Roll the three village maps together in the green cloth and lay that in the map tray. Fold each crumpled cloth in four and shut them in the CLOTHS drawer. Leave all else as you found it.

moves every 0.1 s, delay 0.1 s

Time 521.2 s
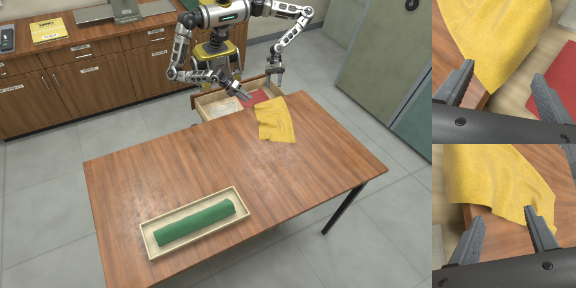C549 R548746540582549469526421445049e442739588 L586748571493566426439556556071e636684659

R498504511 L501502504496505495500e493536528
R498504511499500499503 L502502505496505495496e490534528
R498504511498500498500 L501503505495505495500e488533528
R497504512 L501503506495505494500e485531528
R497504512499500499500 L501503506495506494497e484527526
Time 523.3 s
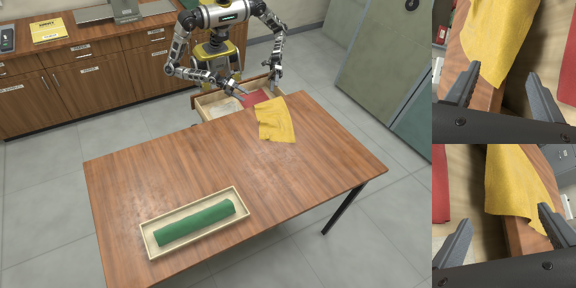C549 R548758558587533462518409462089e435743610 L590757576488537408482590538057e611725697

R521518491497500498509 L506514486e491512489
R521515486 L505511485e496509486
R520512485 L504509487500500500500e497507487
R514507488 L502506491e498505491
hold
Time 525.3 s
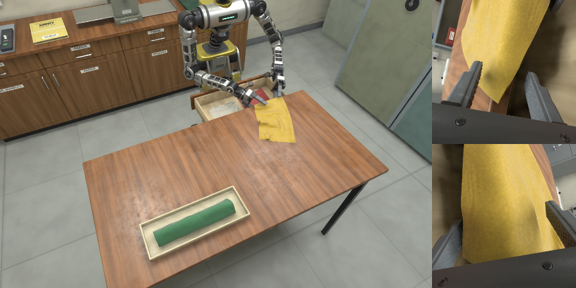C549 R572767544582532452516407466098e465748609 L594764562490533406484593534051e604736685

hold
hold
R500500500
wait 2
R500499500500500500496 L500499500
R499497501500500500492 L500497500500500500497
R498497502 L500496501
R498497503500500500495 L500497501500500500497
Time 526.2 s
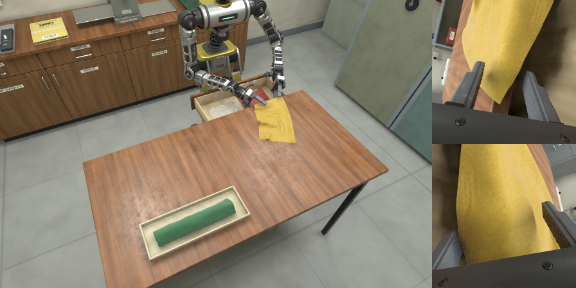C549 R572766545582532452516407466090e465749609 L594763562490532406484593534048e604736685

R498498505 L500497500
R497498506500500500496 L500497500500500500496
R496498508 L500497501
R495499510500500500495 L500497501500500500497
R495499510 L500497500
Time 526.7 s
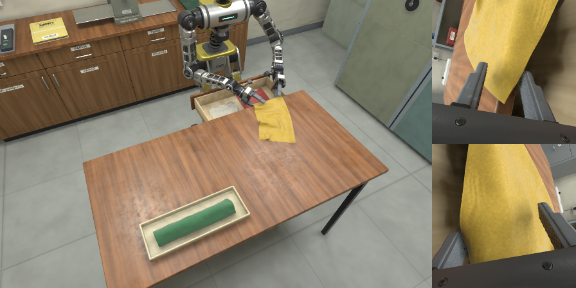C549 R570765548582532452516407466076e464749612 L594762562490533406484593534038e604736685

R496499510500500500490 L499497500500500500496
R496498509 L499497501
R496498509500500500490 L499498501500500500496
R496497508 L500498501
R496497508500500500490 L500498501500500500496
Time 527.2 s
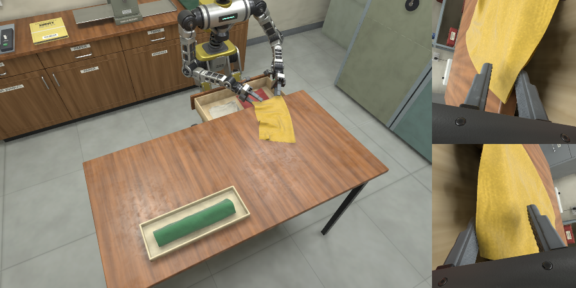C549 R567764553582532452516407466056e461750617 L593760563490533406484593534030e604736686

R497497507 L500498501
R498498506 L499498501
hold
hold
hold
R500499501500500500493 L500500500500500500497
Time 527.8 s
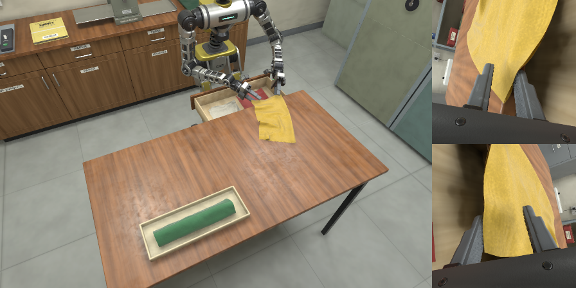C549 R566763556582532452516407466046e460750620 L593760563490533406484593534026e603735687

R499497501500500500487 L500499500
R499496502 L500497500
R499497502500500500493 L500497500500500500496
R499496502 L500497501
R499496501500500500493 L500497501500500500496
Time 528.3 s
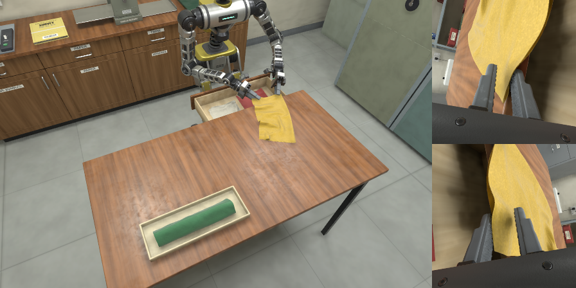C549 R566761557582532452516407466026e460750621 L593759563490533406484593534019e603735687

R500497501 L500497500
R500497501500500500493 L500498499500500500497
R500497500 L500498499
R500498500500500500496 L500498499500500500496
Re497500495 L500499500
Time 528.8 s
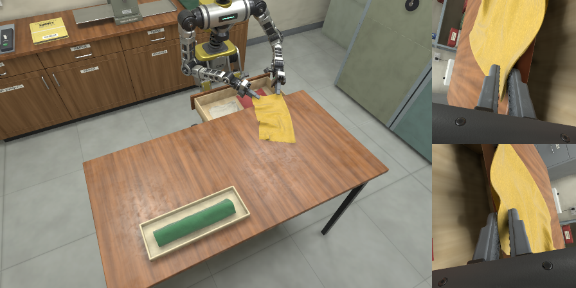C549 R566760557582532452516407466006e460750622 L593757563490533406484593534006e604735687

R500501501500500500495 L500501501500500500494
R499502501 L500503501
L499503501
R499501501
hold
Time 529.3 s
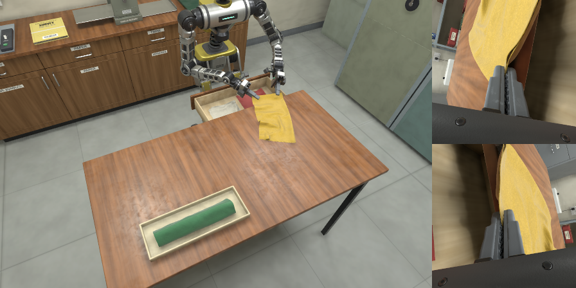C549 R565760558582532452516407466003e459750621 L593758563490533406484593534002e603735687

R500500500
hold
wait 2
R501493497504499501500 L501495498504499501500
R501486494508499503500 L501489496508499503500
R501481492510498504500e506498475 L501484494511498504500
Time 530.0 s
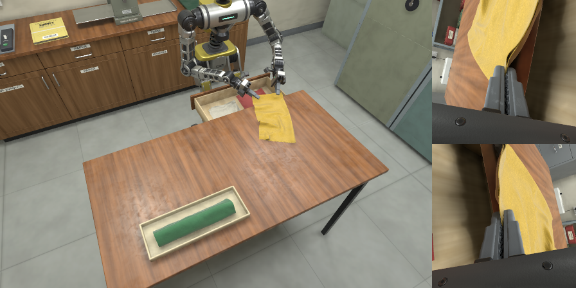C549 R566758557582535454517409463003e459750620 L593756563490536407482591538002e603736686

R502479491512498505500e509497471 L502481493512498505500e503502480
R502477490513498505500e513496470 L502480493512498505500
R502475490513498504500 L502478493512498504500
R502474490512497504500 L502476492513498504500
R503473489512497504500 L502475491513498504500
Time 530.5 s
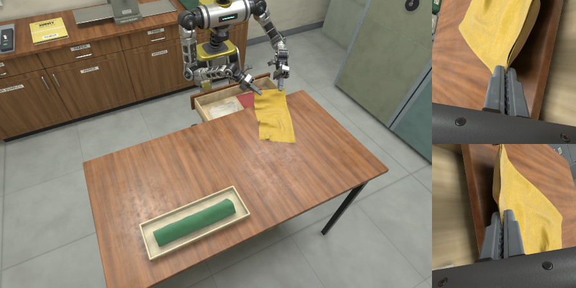C549 R566745552580551467526422444003e465748605 L594745559490555417473579556002e606736675

R504472488512498503500 L502473491512498503500
R504471487512498503500 L502471490512498503500
R503470487511498504500 L502469491512498503500
R503468488511498503500 L502468492511498503500
R502467491511499503500 L501467494510499503500
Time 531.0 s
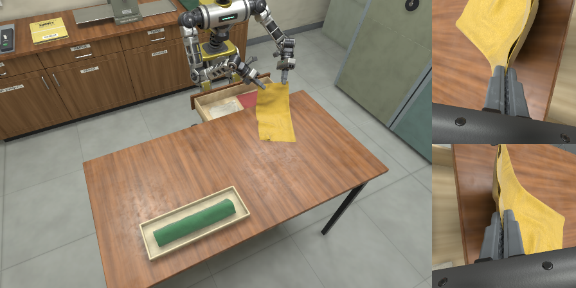C549 R568729545577561483534438429003e477740588 L595729554489572431466562571002e613729654

R502467493510499503500 L501468496510499502500e503479464
R501468495509499502500 L500467498510499502500
R501467497508499501500 L499466500509498502500e507471472
R501466498507499501500 L499466501508499501500e514464480
R501465499507499501500 L501466502507499501500e516460485
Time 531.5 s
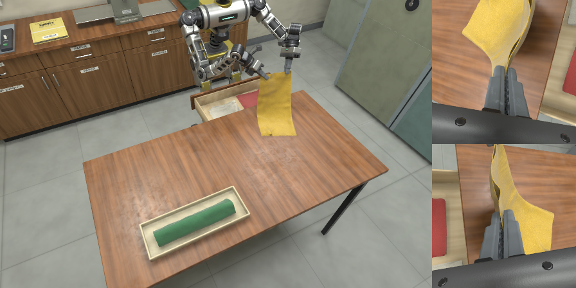C549 R569711542575566496538453420003e488728576 L595711553487583445462547580002e616716635

R501465499507499501500 L500466501507499501500e514459487
R500466499507499501500e507472480 L499466501507499501500e511459488
R500467499506499501500e498470476 L500466501506499501500e508459490
R500468500506499501500e494469477 L500467501505499501500e507460493
R499467502506499501500e493469479 L499468503505500502500e505461495
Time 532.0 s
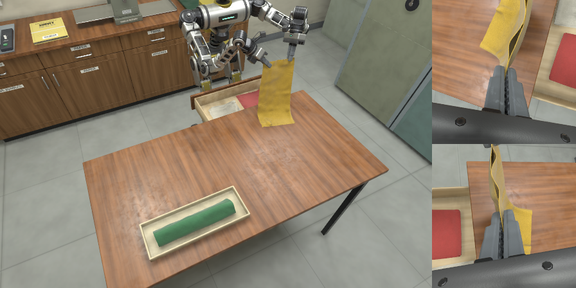C549 R569692541573568506540464416003e493713566 L595692553487589456460536584002e622693628

R499467504505500501500e493468481 L499467504505500502500e504462496
R498466506504500501500e493468483 L498466506505500502500e502462499
R497466508504500501500e495467486 L497466509504500502500e500462503
R497468510505500501500e496470489 L497468511504500501500e501465504
R497472511504499501500e496473492 L497472512504500501500e499468505
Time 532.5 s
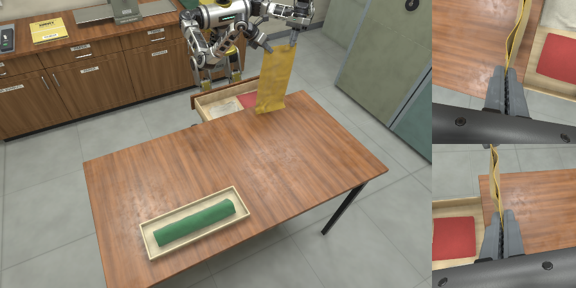C549 R568673545572569513541473413003e490695556 L594673557484592464458527587002e624672627

R496480511504499501500e497481495 L496480512504500502500e500475507
R496487512504500501500e496488496 L496487513504500502500e501481507
R496494514504500502500e493492496 L495494514504500502500e503488509
R494499515505500502500e490495496 L494499515504500502500e504490511
R493501517505500502500e489498496 L494501517505500502500e505491513
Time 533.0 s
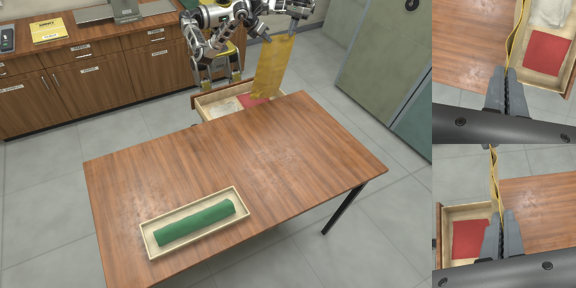C549 R566665552569570518542481411003e487686553 L591665564481594471458519589002e625659631

R492501519505500502500e492500497 L493501519505500502500e505492513
R492502521505500502500e492500498 L492502521505500502500e505493514
R492503522504499502500e490499497 L491502522505500502500e505493515
R491503522504499502500 L491503522504500502500e505493515
R491502522505500502500 L491503522504500502500e505497513
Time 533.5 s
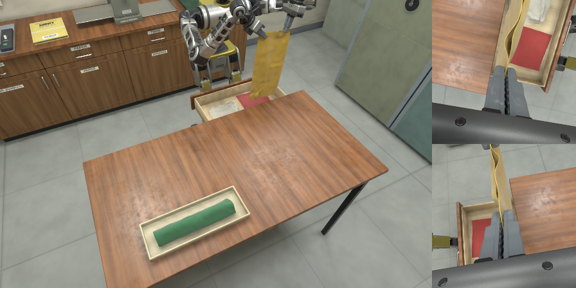C549 R562666563567570524543490410003e482685551 L587666575478595479457509590002e628655638

R491503521505500502500e494501499 L491503521505500503500e504500510
R492503520504499502500e483493495 L492503520505500503500
R493503518503499502500e461469490 L492503518504500502500
R493503516503500502500e453456492 L493503516503500501500e502502503
R492504513504501501500e462464497 L493504514503501501500e503503505
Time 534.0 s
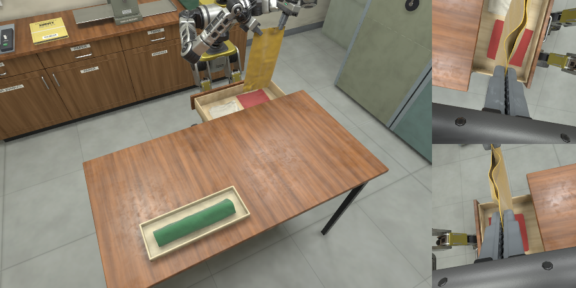C549 R557668574564571529544498410003e472680548 L583668586474596486456501590002e630654644

R493506512504500501500e473473501 L494506513503501502500
R494508511503500501500e477480502 L495508512503500502500
R494508511503500501500e482482503 L495509511503500501500
R494510511503500501500e485487503 L494511511503500501500
R495512511503500501500e488490503 L494512511503500501500
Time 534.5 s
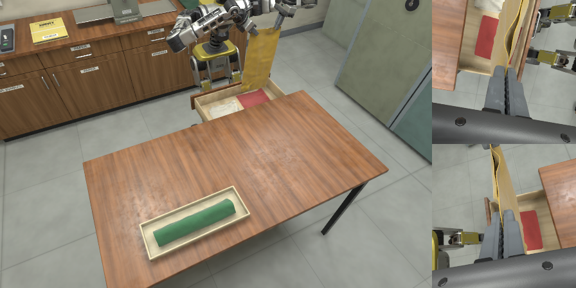C549 R554672581563570534543505410003e456665548 L579672593472596492457495590002e632656647

R495513510502500502500e489490503 L495512511503500502500
R495513510502500502500e490491503 L496513510
R495513510502500501500e491493503 L496513509502500501500
R495512509502500501500e491495502 L496513509503500501500
R496512508502500501500e493495502 L496513508
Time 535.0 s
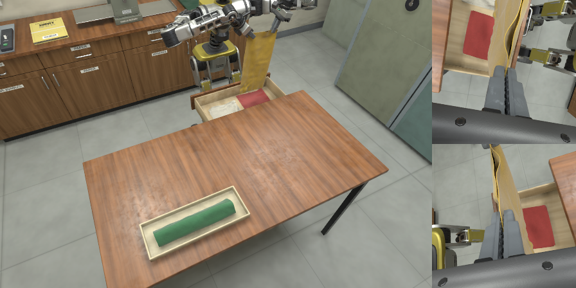C549 R551679587561570536543510410003e450660550 L577679599469595496457490590002e633660651

R497512507502499501500e495495502 L496512508502500501500
R497511506502499501500e495498501 L497510507502500501500
R497509506e496498501 L497509506
R497507505501500500500e496496502 L497508505501500501500
R498505504e497496502 L498506504
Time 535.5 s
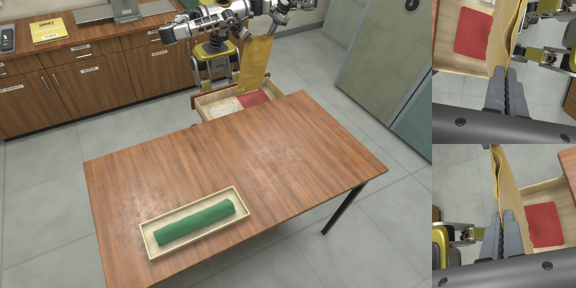C549 R549685590560570539543513411003e448658551 L575685603468595499457487589002e635662653

R499503502501500501500 L499503502501500500500
hold
R500500500
hold
hold
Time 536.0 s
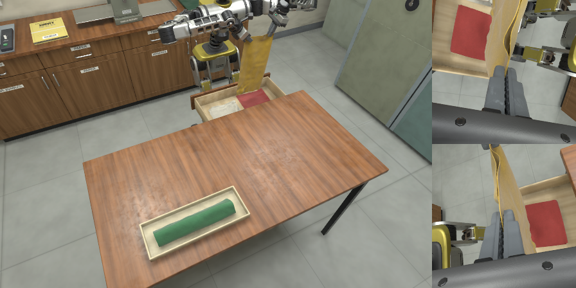C549 R549686591559570540543514411003e447657551 L574686603468595500457486589002e635663654

hold
hold
hold
R499503503 L500502504
R498505507500500499500e497492503 L499504507
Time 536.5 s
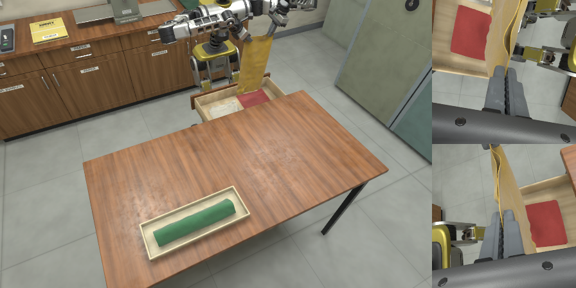C549 R549687591559570540543514411003e447657551 L574687604468595500457486589002e635663654

R498507511e496485505 L498505510
R497508512e497485505 L497506513501500499500
R497509513501501500500e498484506 L497507513
R497509513501501499500e498483507 L497507513
R497510513e500484506 L498508513500500499500
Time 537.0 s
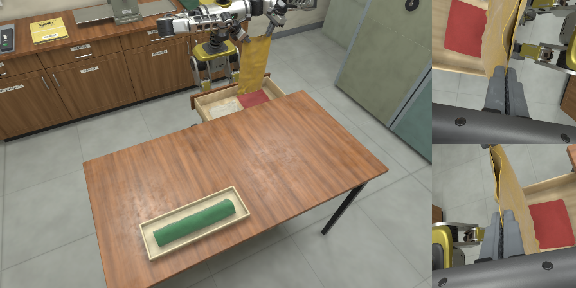C549 R547691598560569540542514411003e445651554 L573690610469595500457486589002e636664658

R498510511500500499500e501486505 L498508511
R499510508e502491503 L498509508501500499500
R499510505501500499500e502495502 L499509505501501499500
R500511501500500499500e501496501 L501509501500501499500
R501511498499500499500e503496501 L502510498499500499500
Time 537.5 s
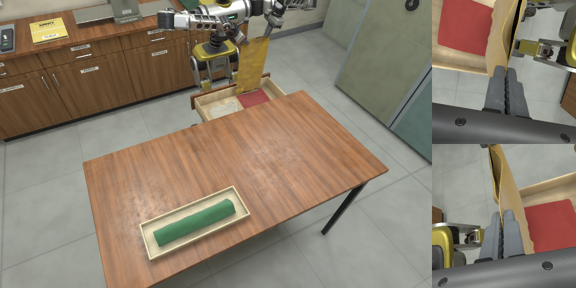C549 R547697602562567540543514411003e446644556 L572695614471596501457486589002e637666662

R502511496498500499500e504496501 L502511495498500499500
R503511493497500499500e505496501 L503512493497500499500
R505512490497500499500e506495501 L505512490497500499500
R506512487497500499500e507494502 L506511487497500498500
R507512484496500498500e507495501 L507512485496500498500
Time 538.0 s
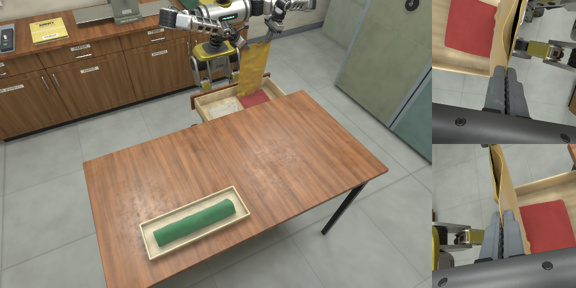C549 R548703598563568537543509410003e448642557 L574701610473596497457491590002e637668662

R508513483495500498500e508496500 L508513483495500498500
R509515482494500497500e510499499 L509515482494499497500
R509518481493500497500e510501498 L509518481493500497500
R509521480493500497500e512501498 L509520480493500497500
R509522480493500496500 L510522480493500496500
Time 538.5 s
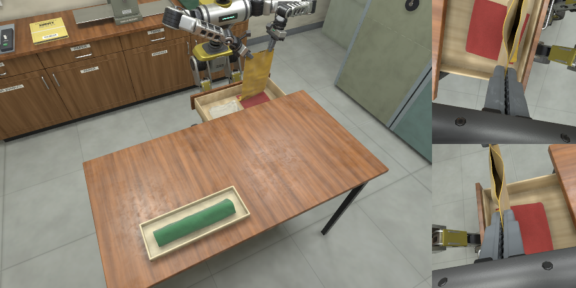C549 R553712588566568530544497410003e453642556 L579710601477597487457502590002e637671661

R510523479492501496500 L510523480492500496500
R510524479492501496500 L510524479491500496500
R510524478492500496500 L511524479491499496500
R510525478492500497500 L511525479492500496500
R510525478492500497500e525503500 L510525479493500496500
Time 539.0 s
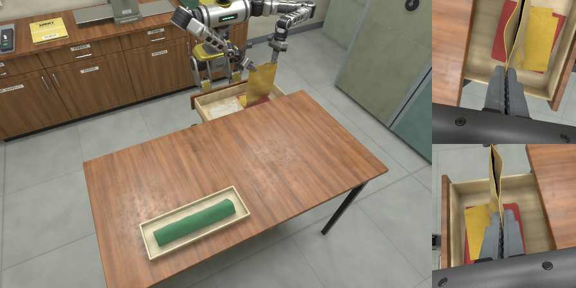C549 R559725577572567520542481411003e464642556 L584723589485595472457519588002e637677661

R510523478493500497500e518512496 L510524479493500497500
R509523479494501497500e516515495 L509523479493500498500
R509523480494501498500 L510522480494500498500
R510522480494501499500 L510522481495500497500
R509521481495500499500e506522493 L509521482496500497500
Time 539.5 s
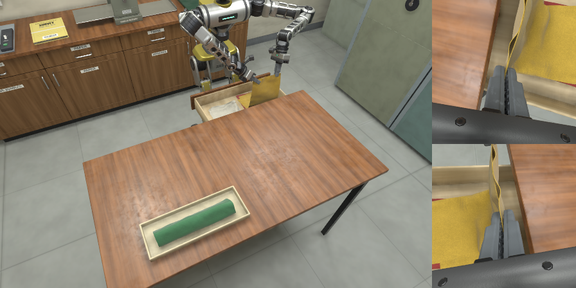C549 R564738565575565511541468414003e474648554 L590736578490592461459531586002e636683659

R507519484496500498500e503523493 L507519484496500498500
R505518487497501498500 L506518488496500499500
R504516491497501500500 L504517492
R503515494 L503514494498500500500
R502512496498500500500 L502512496498500500500
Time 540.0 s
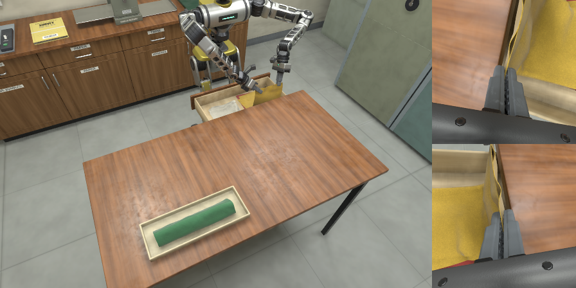C549 R568748558576565507540462416003e479657551 L593747570492589456460537584002e635688656

R501510497 L502510497
R501505498 L501506499499500500500
hold
R500500500
hold
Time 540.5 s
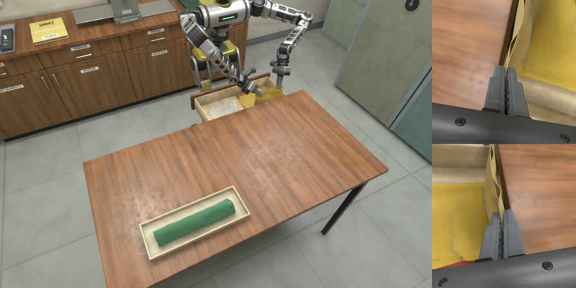C549 R568752557576565506540461417003e480661551 L594750570492589454460539583002e635690656

hold
R497501506500500501500e501497501 L497500506501500501500
R493501513501500501500e503495502 L493501513
R491501518502500501500e504492503 L491502519502500501500
R491501520502500501500e503494502 L490502521
R490503520502500501500e501497501 L490503521502500501500
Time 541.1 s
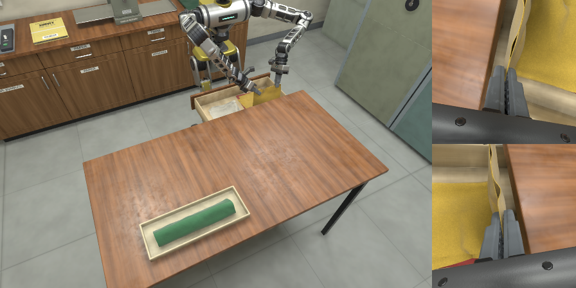C549 R566752562575566507540463416003e481659552 L591750575491589456460537584002e635690658

R490504520502500501500e500500500 L490504521503500501500
R491507519503500502500e500504499 L491507520503500502500
R492511518503500502500e500508498 L491512519503501502500
R492516518503500502500e500513497 L491517518503501502500
R492518517503500502500e503516498 L491518517503500502500
